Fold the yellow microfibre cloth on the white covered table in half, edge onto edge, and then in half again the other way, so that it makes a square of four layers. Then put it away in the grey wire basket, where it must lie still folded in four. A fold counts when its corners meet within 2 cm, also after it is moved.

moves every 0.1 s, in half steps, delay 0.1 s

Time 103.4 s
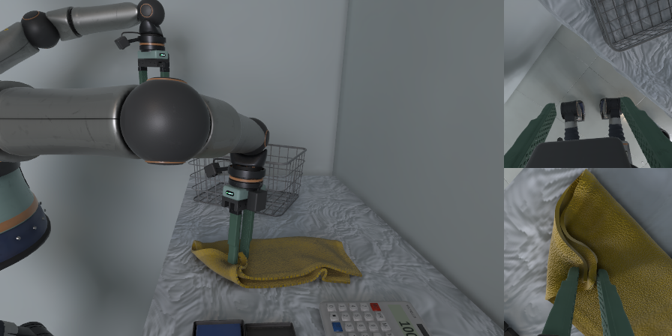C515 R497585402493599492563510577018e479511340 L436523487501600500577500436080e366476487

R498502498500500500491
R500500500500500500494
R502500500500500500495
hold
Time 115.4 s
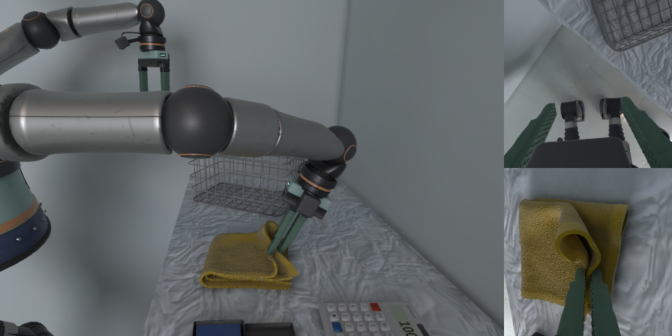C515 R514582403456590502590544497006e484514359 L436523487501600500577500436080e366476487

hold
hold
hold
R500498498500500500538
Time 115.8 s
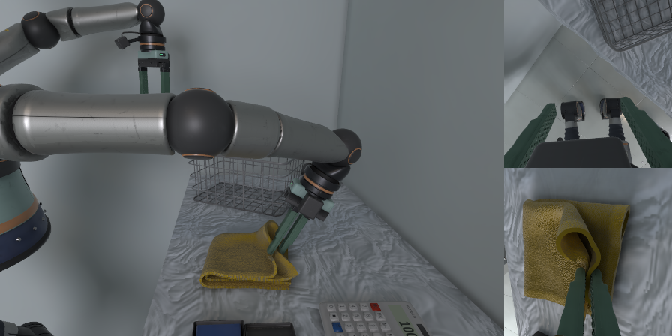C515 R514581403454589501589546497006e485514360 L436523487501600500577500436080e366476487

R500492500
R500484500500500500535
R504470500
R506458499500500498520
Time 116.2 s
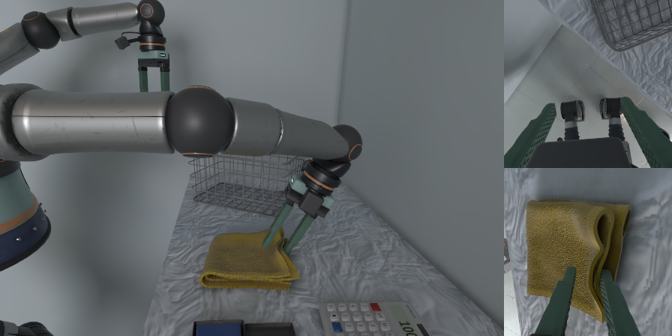C515 R514578402454589501589546497038e484513360 L436523487501600500577500436080e366476487

R508456503499500494500
R508460505499500488505
R507472509499500476500
R505484509500500468500
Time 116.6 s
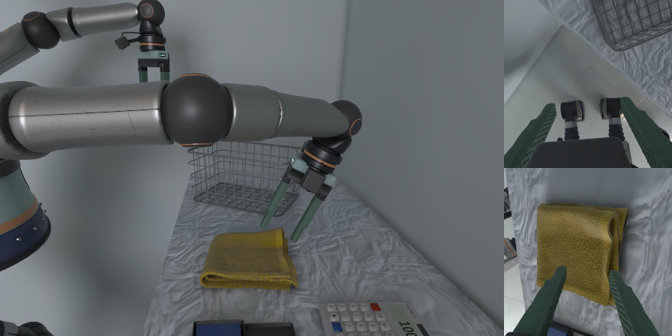C515 R516569404464593501593536497052e483509356 L436523487501600500577500436080e366476487

R503492508499500472500
R503496506498500482500
R502498504499500492500
hold
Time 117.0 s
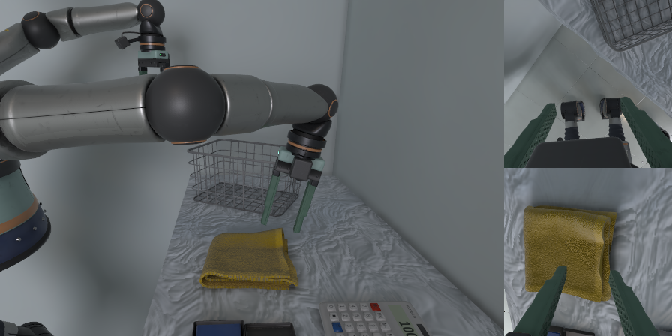C515 R516568405479598500598521497052e482508351 L436523487501600500577500436080e366476487

hold
R501516494501498492495
R502534486500496484483
R504546478500494478500
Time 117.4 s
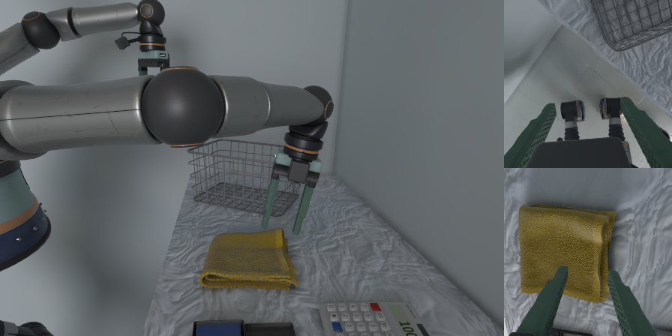C515 R516572404485599500599515498040e481509347 L436523487501600500577500436080e366476487

R504552478501492474493
R502546484500494480500
R501536492499498490500e494502485
R502530496500498496500
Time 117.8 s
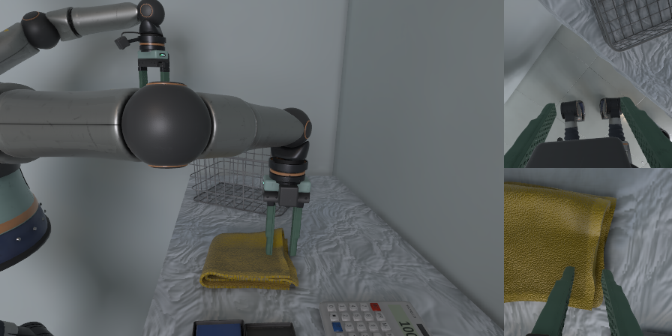C515 R517582400499600500600501502033e479512341 L436523487501600500577500436080e366476487

R500526500500498498492
R494516499500500500500
R492506501500500500490
R492502499
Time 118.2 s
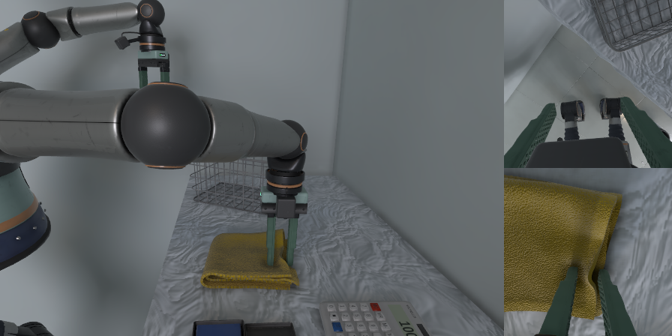C515 R516585400500600500600500503017e479512340 L436523487501600500577500436080e366476487

R492502499500502500492
R490502499
R490502499500500500500
R490502499
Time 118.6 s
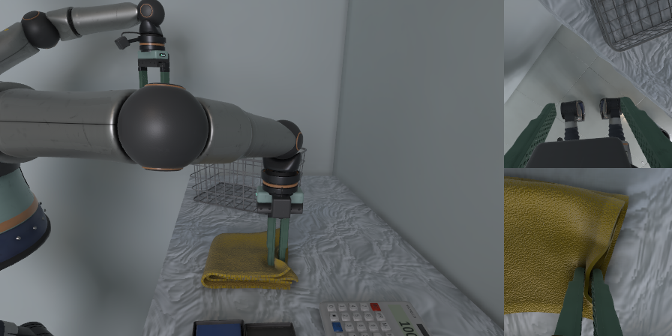C515 R514585400500600500600500503009e479512339 L436523487501600500577500436080e366476487

hold
hold
hold
R498502498500500502504
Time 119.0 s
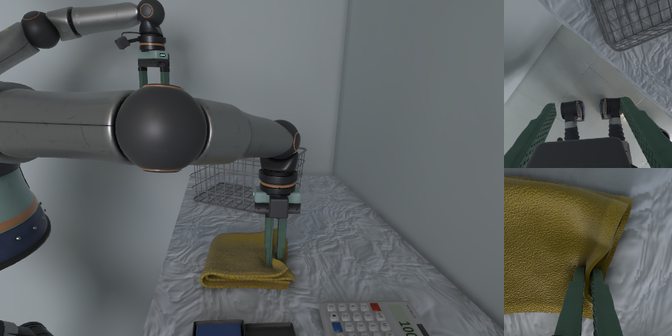C515 R514585400501600500600499503009e479512339 L436523487501600500577500436080e366476487

hold
hold
R498502500
R500500500
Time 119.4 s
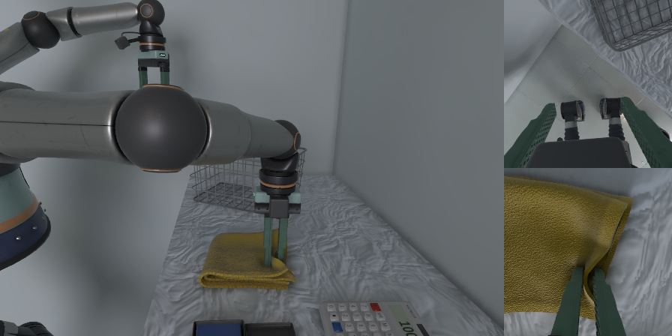C515 R514585400500600500600500503012e479512339 L436523487501600500577500436080e366476487

R504496498
R506492499
R504492500
R498494502500500500495
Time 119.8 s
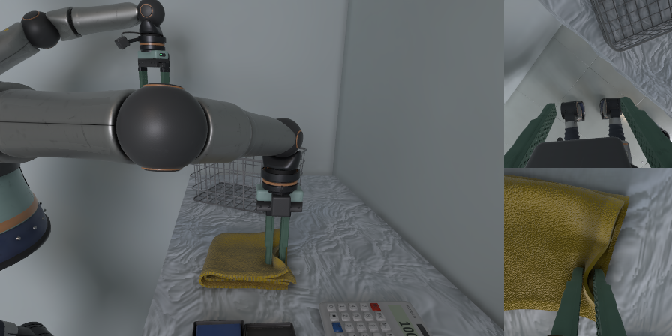C515 R514584400500600500600500503013e479512339 L436523487501600500577500436080e366476487

R494496499
R494498499
hold
hold
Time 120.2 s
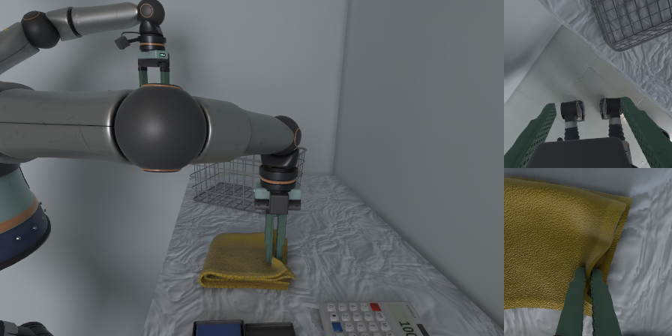C515 R513583400500600500600500503007e479512339 L436523487501600500577500436080e366476487

hold
hold
hold
hold
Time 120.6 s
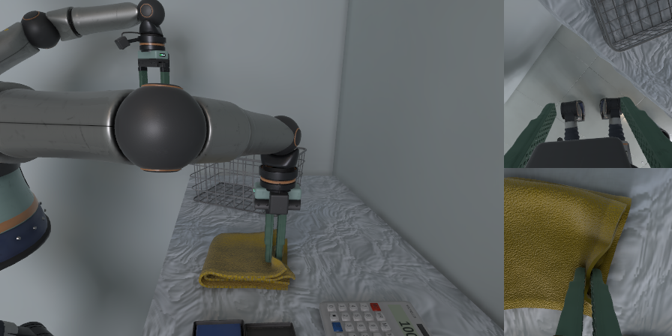C515 R513583400500600500600500503007e479512339 L436523487501600500577500436080e366476487

hold
hold
hold
hold
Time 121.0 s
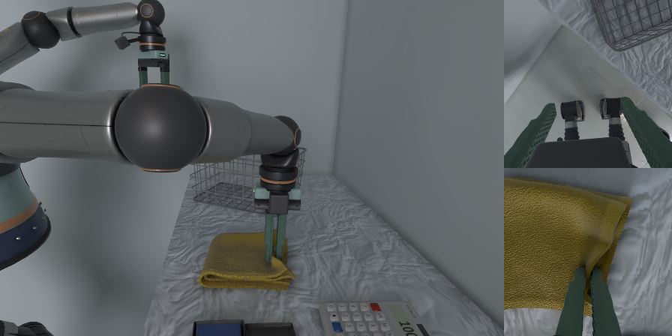C515 R513583400500600500600500503007e479512339 L436523487501600500577500436080e366476487

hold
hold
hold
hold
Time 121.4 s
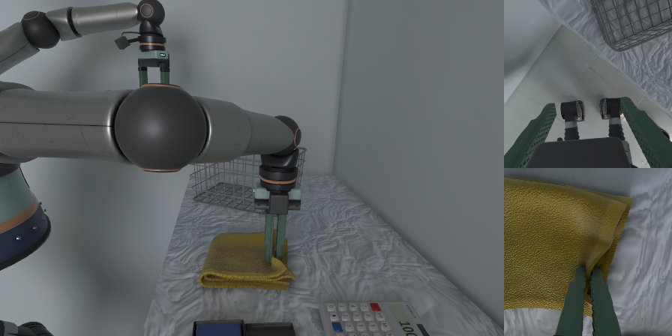C515 R513583400500600500600500503007e479512339 L436523487501600500577500436080e366476487

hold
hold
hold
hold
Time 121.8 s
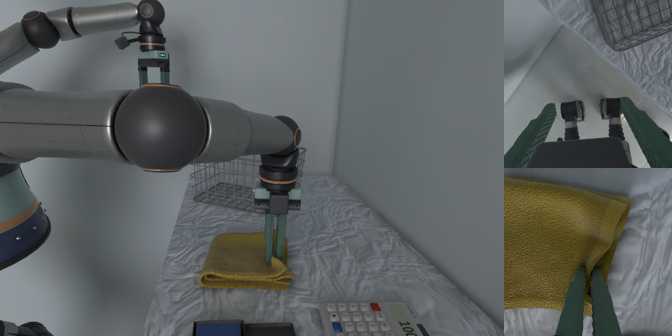C515 R513583400500600500600500503007e479512339 L436523487501600500577500436080e366476487

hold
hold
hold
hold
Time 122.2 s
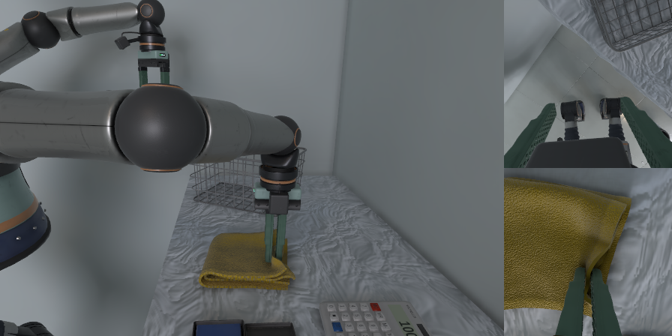C515 R513583400500600500600500503007e479512339 L436523487501600500577500436080e366476487

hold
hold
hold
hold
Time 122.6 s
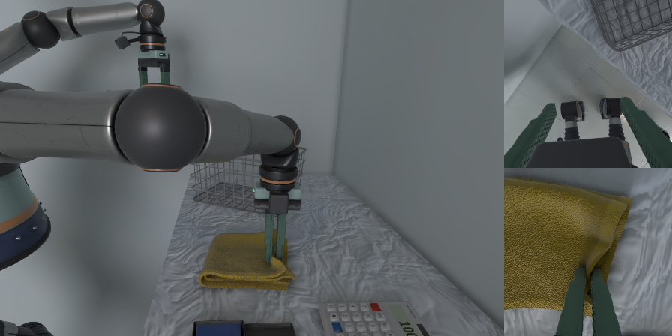C515 R513583400500600500600500503007e479512339 L436523487501600500577500436080e366476487

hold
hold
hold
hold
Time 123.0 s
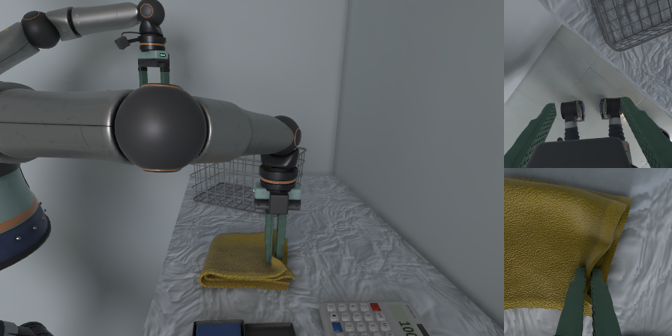C515 R513583400500600500600500503007e479512339 L436523487501600500577500436080e366476487

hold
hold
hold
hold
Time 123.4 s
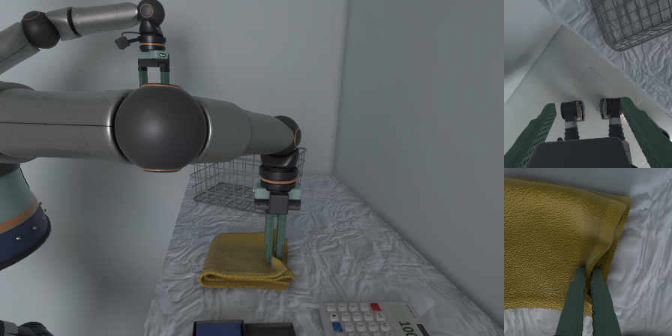C515 R513583400500600500600500503007e479512339 L436523487501600500577500436080e366476487

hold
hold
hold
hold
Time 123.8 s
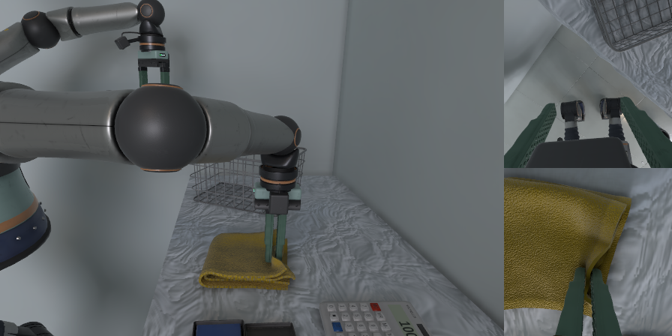C515 R513583400500600500600500503007e479512339 L436523487501600500577500436080e366476487

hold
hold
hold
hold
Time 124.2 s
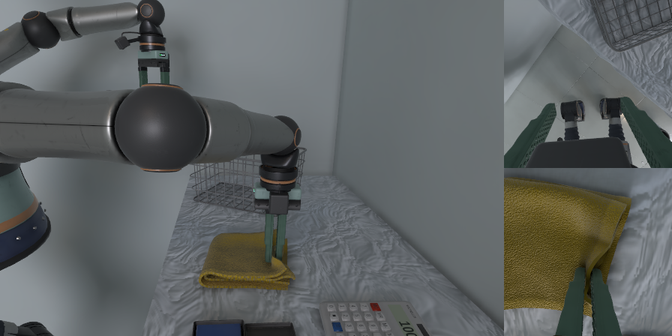C515 R513583400500600500600500503007e479512339 L436523487501600500577500436080e366476487

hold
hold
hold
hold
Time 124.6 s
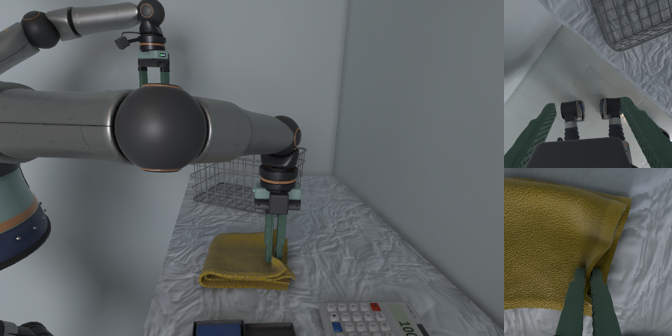C515 R513583400500600500600500503007e479512339 L436523487501600500577500436080e366476487

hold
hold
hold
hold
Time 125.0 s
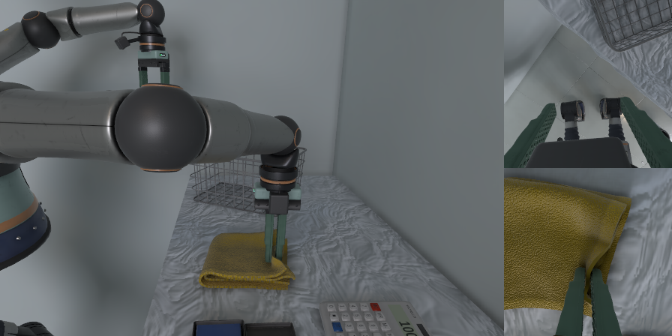C515 R513583400500600500600500503007e479512339 L436523487501600500577500436080e366476487

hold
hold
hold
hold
